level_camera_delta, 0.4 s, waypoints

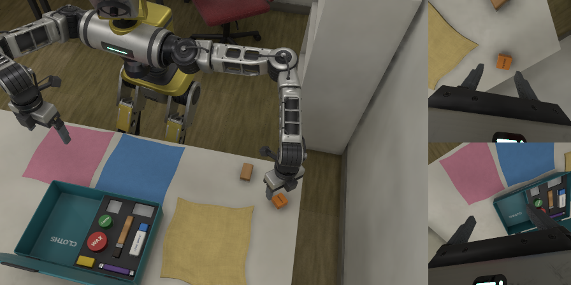R -463 822 604, 0 100 0, 92 0 -39, 110. L 202 1037 532, 0 100 0, 88 0 48, 67. Base. Camera 1132, 0 82 57, 100 0 0

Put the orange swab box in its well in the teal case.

R500500500 L512530504500499500500 B500500500
